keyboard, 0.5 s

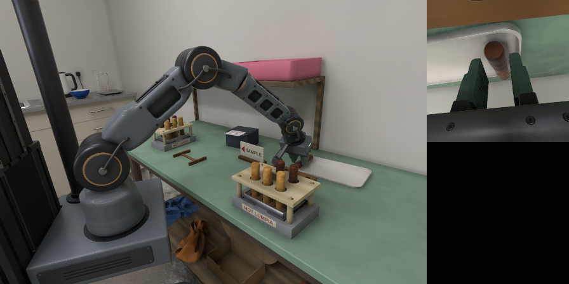R 291 363 781, 35 87 35, -71 0 70, 28. Base. Camera 1155, -2 34 94, 100 7 0

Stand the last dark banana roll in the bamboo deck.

> f12 w1 x3
